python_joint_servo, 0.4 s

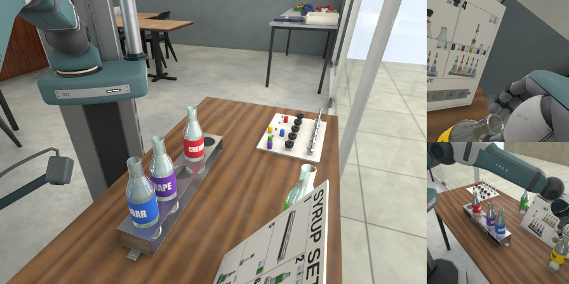R joints -4 59 54 31 0, 821 74 206, -1 0 -100, 100 8 -1, 31, tips 16 25 124, 24 71 125, 6 71 125. Torso joints 628. Base. Camera 935 236 506, -82 18 -54, 22 97 -1
arm.servo_j([-0.077, 1.026, 0.937, 0.538, -0.003])
arm.gripper.move(0.031)
arm.move_thumb(0.016, 0.025, 0.124)
arm.move_index(0.024, 0.071, 0.125)
arm.move_middle(0.006, 0.071, 0.125)
torso.move(0.628)
base.move(0.000, 0.000, 0.000)

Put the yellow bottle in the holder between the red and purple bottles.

arm.servo_j([-0.077, 1.038, 0.942, 0.519, -0.002])
arm.gripper.move(0.035)
arm.move_thumb(0.015, 0.022, 0.125)
arm.move_index(0.024, 0.072, 0.126)
arm.move_middle(0.007, 0.072, 0.125)
